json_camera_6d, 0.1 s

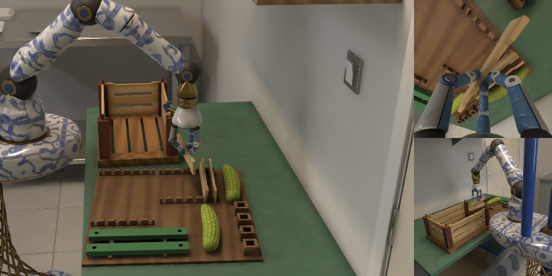R -60 39 1838, -2 90 43, 96 -10 26, 2, tips 0 -13 145, 5 5 142, -5 5 142. Base. Camera 956, 2 -90 -43
{"arm": {"position": [-0.060, 0.039, 1.838], "rotation": [-0.279, -0.420, 0.864, 0.960, -0.104, 0.259], "gripper": 0.002, "thumb": [0.000, -0.013, 0.145], "index": [0.005, 0.005, 0.142], "middle": [-0.005, 0.005, 0.142]}, "base": [0.000, 0.000, 0.000]}

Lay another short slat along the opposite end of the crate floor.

{"arm": {"position": [-0.090, 0.004, 1.852], "rotation": [-0.525, -0.379, 0.762, 0.851, -0.205, 0.484], "gripper": 0.013, "thumb": [0.000, 0.009, 0.131], "index": [-0.016, -0.009, 0.125], "middle": [0.015, -0.009, 0.125]}, "base": [0.000, 0.000, 0.000]}
